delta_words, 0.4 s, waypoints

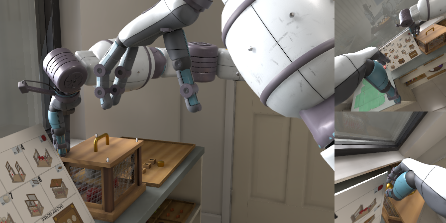R -288 354 1086, 1 100 -4, -23 4 97, 19, tips 21 38 153, 34 78 155, 9 77 155. L -27 133 663, 0 100 -1, 94 0 -33, 119, tips 21 14 152, 30 -130 154, 6 -130 154. Base. Camera 543, 0 23 97, 100 0 0

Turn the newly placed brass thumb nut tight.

R right 1 up 3 away 1 ccw 24 open 4t500497500i500503500m500503500 L up 1 away 1 B500500500
